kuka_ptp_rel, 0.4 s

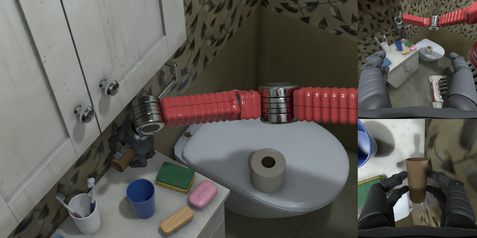R joints 62 39 -30 64 33 -87 48, 700 -507 302, 29 -24 -92, 66 -65 38, 39, tips 18 -27 146, 18 28 146, -18 27 146, -18 -28 146. L joints 61 36 -18 115 -73 85 -117, 472 88 606, 0 -90 -43, -100 2 -5, 126, tips 18 74 147, 18 -74 147, -18 -74 147, -18 74 147. Torso joints 288. Camera 638 432 1614, -6 -61 -79, -98 18 -7

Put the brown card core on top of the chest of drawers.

R: PTP_REL {A1 3.48, A2 -5.57, A3 -1.13, A4 -16.85, A5 -0.33, A6 5.37, A7 -5.27}
R: GRIP(23.9)
